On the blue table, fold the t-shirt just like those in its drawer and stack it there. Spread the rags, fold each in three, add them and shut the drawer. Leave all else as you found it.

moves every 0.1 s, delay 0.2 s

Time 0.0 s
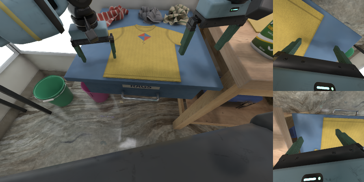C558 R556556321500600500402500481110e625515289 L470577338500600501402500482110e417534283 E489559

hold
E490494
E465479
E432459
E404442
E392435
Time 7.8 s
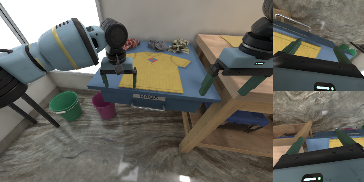C544 R571560307500600500400500500110e633519265 L489581340500600501400500500110e427538296 E500545

B491504494
B491504494
B491504495
B491504495
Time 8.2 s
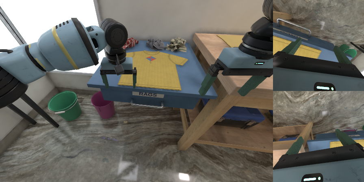C544 R571560307500600500400500500110e633519264 L489581340500600501400500500110e427538296 E500545

B492503495
B492503496
B493503496
B494503496
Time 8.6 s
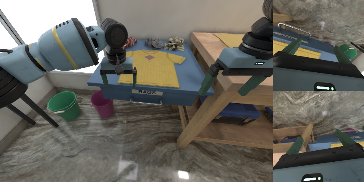C544 R571560307500600500400500500110e633519264 L489581340500600501400500500110e427538296 E500545

B495502497
B496501498
B496501498
B497501498
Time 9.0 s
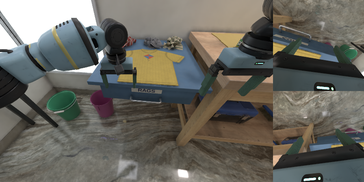C544 R571560307500600500400500500110e633519264 L489581340500600501400500500110e427538296 E500545

B498501498
hold
hold
hold
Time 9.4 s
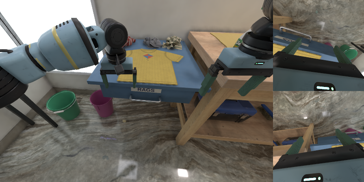C544 R571560307500600500400500500110e633519264 L489581340500600501400500500110e427538296 E500545

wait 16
L501500497502503501500
L501501493504507502494
L502501490506511502500
L502502488508514503496
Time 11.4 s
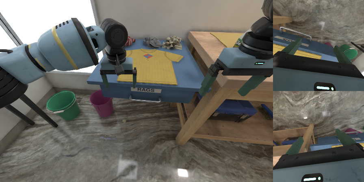C544 R571560307500600500400500500110e633519264 L489581339499600502400499502110e427538296 E500545

L504503488509515503500
L504503488508514503496
L504504489508514504500
L505505490509515504496
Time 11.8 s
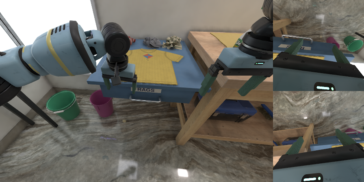C544 R571560307500600500400500500110e633519264 L491582334496599515403493523096e423538295 E500545

L506505492508515503500
L505505493508514503497e497497499
L505506493508514503500
L506506494509515504496
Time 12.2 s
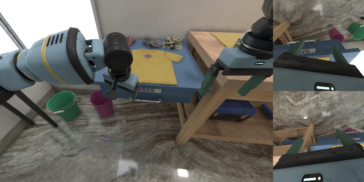C544 R571560307500600500400500500110e633519264 L493584330495596526409485540092e421538294 E500545

L507506495509515504500
L507506496508515503496
L507507497508515503500
L506507499508514503496
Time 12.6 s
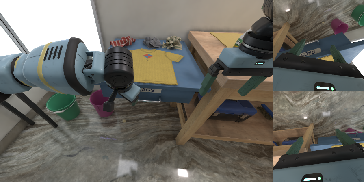C544 R571560307500600500400500500110e633519264 L496587328498591541423472557081e420537294 E500545

L507507500508514503500
L507508501509514504495
L507508502510513506500
L507508503510511508495e511497503
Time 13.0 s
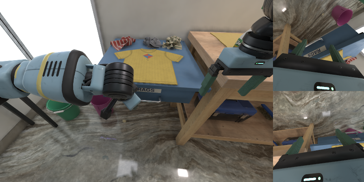C544 R571560307500600500400500500110e633519264 L498589327503586550436463567077e420538294 E500545

L509509504510510509500e515496504
L510510504510510510496
L511510504510510510500
L512511505510510509495
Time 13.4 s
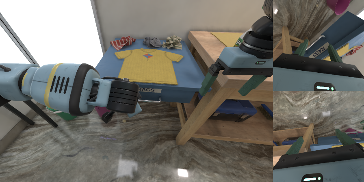C544 R571560307500600500400500500110e633518264 L502593329503577563456444570063e425538295 E500545

L513513506510510509500
L514513507511510510495
L515513508511510510500
L516514508510510509495
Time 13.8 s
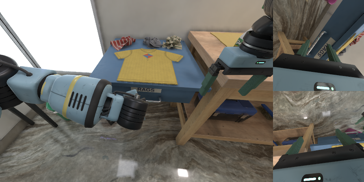C544 R571559307500600500400500500110e633518264 L507598331503569573473431567058e431539296 E500545

L517515509510510509500
L516515509510510509500
L513512508508508507500e518503500
L509508506506506505500
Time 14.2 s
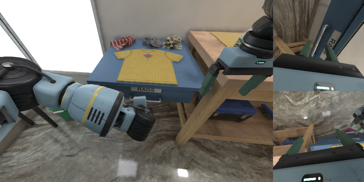C544 R571560307500600500400500500110e633518264 L514604335506556583496417556048e443543298 E500545

L505503503
L501501500501501501497
L500500500500500500497
hold
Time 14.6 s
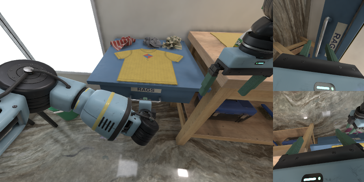C544 R571560307500600500400500500110e633518264 L518608337508550586505413550048e446543298 E500545

hold
hold
L500502504
L500503508500500500497
L501505513
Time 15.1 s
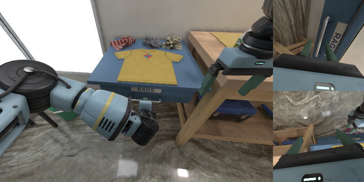C544 R571560307500600500400500500110e633519264 L518608338508550586505413550045e446543298 E500545

L501507515
L502508516
L502507516
L502505513
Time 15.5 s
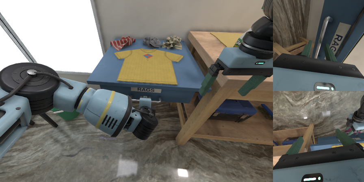C544 R571560307500600500400500500110e633518264 L518610343508550586505413550042e446545298 E500545

L501503509500500500497
hold
L500500501
hold
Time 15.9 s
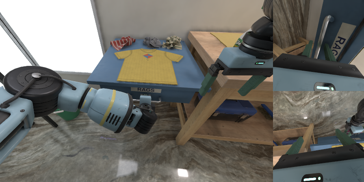C544 R571560307500600500400500500110e633518264 L519612348508550586505413550039e447547297 E500545

hold
hold
hold
L500500500500500500461
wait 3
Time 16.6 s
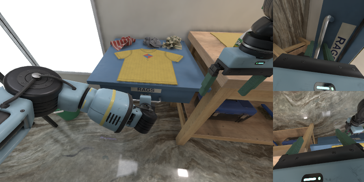C544 R571560307500600500400500500110e633518264 L519612348508550586505413550016e447547297 E500545

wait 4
L500500497
L499500493
L499500487
L498500480
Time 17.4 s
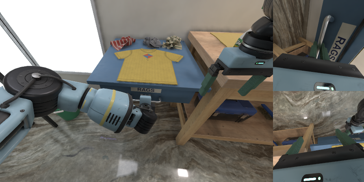C544 R571560307500600500400500500110e633518263 L519612347508550586505413550011e447547297 E500545

L498500477
L498500477
L498500479
L498500479
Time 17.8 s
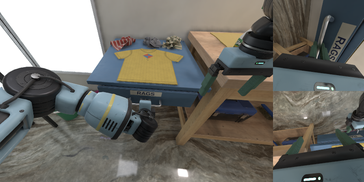C544 R571560307500600500400500500110e633518264 L518612339508550586505413550011e446548297 E500545

L498500479
L498500479
L498500480
L498500479
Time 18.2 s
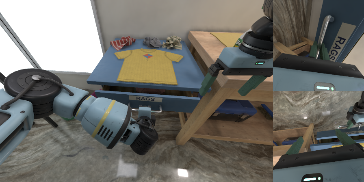C544 R571560307500600500400500500110e633518264 L517612330508550586505413549011e446549297 E500545

L498500479
L498500479
L499500480
L499500479
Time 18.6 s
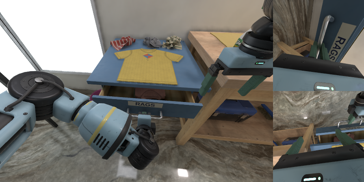C544 R571560307500600500400500500110e633518264 L516612322508550586505413549011e446550297 E500545

L499500479
L499499479
L499499479
L499499479
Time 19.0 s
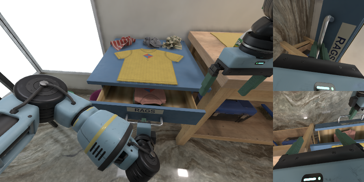C544 R571560307500600500400500500110e633518264 L515612313508550586505413550011e448553297 E500545

L499499479
L499499479
L499499479
L499499478
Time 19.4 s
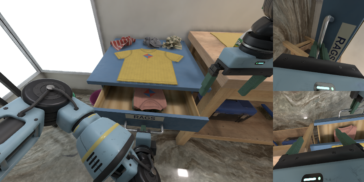C544 R571560307500600500400500500110e633518264 L514612305508550586505413550011e450556296 E500545

L499499478
L499499479
L499499479
L499499478
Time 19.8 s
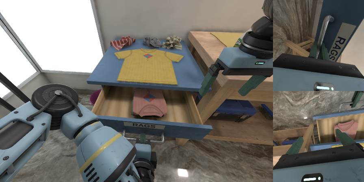C544 R571560307500600500400500500110e633518264 L513612295508550586505413550011e454560295 E500545

L500499481
L500499486
L501499492
L501499496
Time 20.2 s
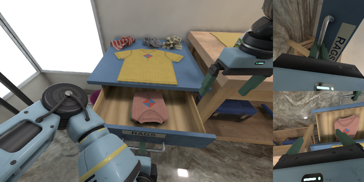C544 R571560307500600500400500500110e633518264 L513612288508550586505413550012e460558295 E500545

hold
hold
hold
L502499504
L502499510
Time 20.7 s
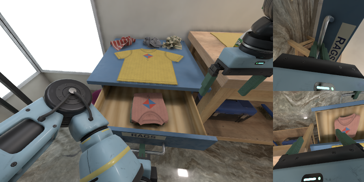C544 R571560307500600500400500500110e633518264 L513612287508550586505413550011e464554294 E500545

L503499517
L504499522
L504499525
L504499525
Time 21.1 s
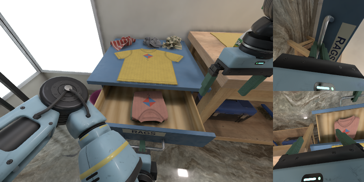C544 R571560307500600500400500500110e633518264 L513612293508550586505414550011e460552295 E500545

L504499524
L504499524
L504499524
L504499524
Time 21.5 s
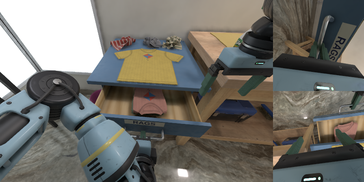C544 R571560307500600500400500500110e633519264 L514612301508550586505414550011e457549296 E500545

L504499524
L504499524
L504499524
L504499524
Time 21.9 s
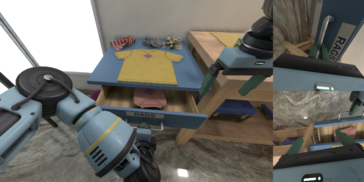C544 R571560307500600500400500500110e633519264 L515612312508550586505414550011e452547297 E500545

L504499524
L504499524
L504499519
L503499514
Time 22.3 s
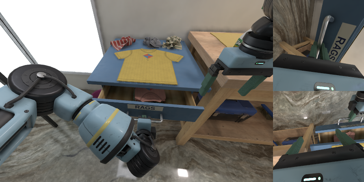C544 R571560307500600500400500500110e633519264 L516612320508550586505414550011e450546297 E500545

hold
L502499504
hold
hold
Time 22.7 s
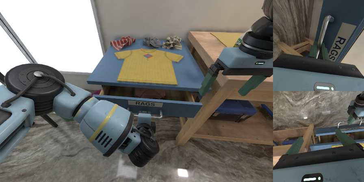C544 R571560307500600500400500500110e633518264 L516612325508550586505414550011e449546297 E500545

L500500500500500500500
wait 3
L500500500500500500534
hold
hold
L500500500
hold
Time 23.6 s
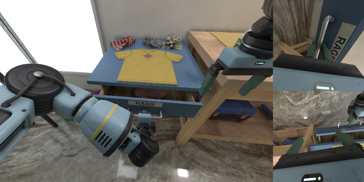C544 R571560307500600500400500500110e633518264 L516612324508550586505414550028e449546297 E500545

hold
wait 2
L501494490
L501488479
L499483473500500499500
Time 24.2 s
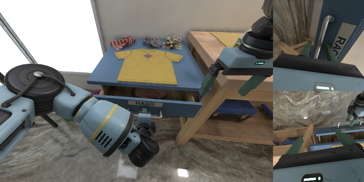C544 R571560307500600500400500500110e633518264 L516612324508550586505414550045e449545297 E500545

L495480475499498498500e500491500
L491479484497495495500
L488480494494492491500
L486480500493490489500
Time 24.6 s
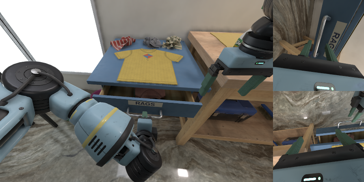C544 R571560307500600500400500500110e633519264 L515605314508551586502414551045e448543298 E500545

L486479502493490489500
L486480504492490489500
L485480505492490489500e473493498
L485480505493491489500e473492497
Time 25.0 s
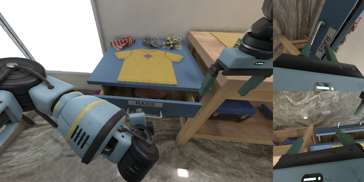C544 R571560307500600500400500500110e633519264 L509596313505559581481421559045e437541297 E500545

L485480506493491489500e475494495
L485481507493490489500
L485482507492490489500
L484483507492490489500
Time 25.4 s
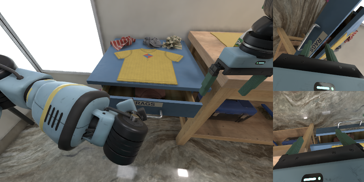C544 R571560307500600500400500500110e633518264 L504588315505566575463431563045e428538296 E500545

L484483508493490489500
L485484509494489490500
L485485511494488491500
L484485513494487491500
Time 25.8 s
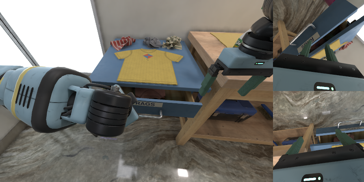C544 R571560307500600500400500500110e633519264 L496580319506574567441448562045e416538292 E500545

L483485514494487492500
L483485515494487492500e487494494
L483485517494487492500
L484486520494487492500
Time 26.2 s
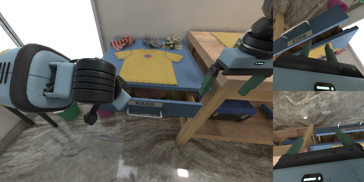C544 R571560307500600500400500500110e633519264 L490574323504578562426461555045e411537291 E500545

L483486521494486492500
L483486522495486492500
L483487524495487492500
L483488525494487492500
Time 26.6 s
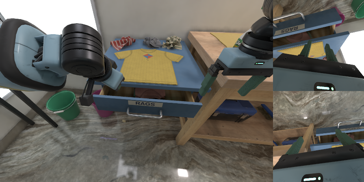C544 R571560307500600500400500500110e633519264 L482567333502584554411477539045e406535288 E500545

L482488526494487492500
L482488527495487492500
L483489527495487492500e501494500
L487492522496490494500
